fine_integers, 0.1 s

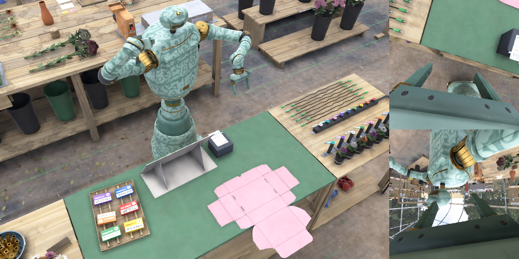R 186 -315 685, -54 71 -46, -70 -68 -22, 80. L 457 203 214, 36 -8 -93, -21 -98 0, 100. Base. Camera 1408 -1198 1632, -48 48 -73, 72 70 -1
18583,-31501,68521,-21573,7545,11561,8000,45691,20278,21397,30277,-3261,5814,10000,0,0,0

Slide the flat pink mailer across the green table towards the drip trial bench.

18587,-31510,68524,-21573,7542,11564,8000,45704,20290,21392,30278,-3260,5808,10000,1560,5,-188
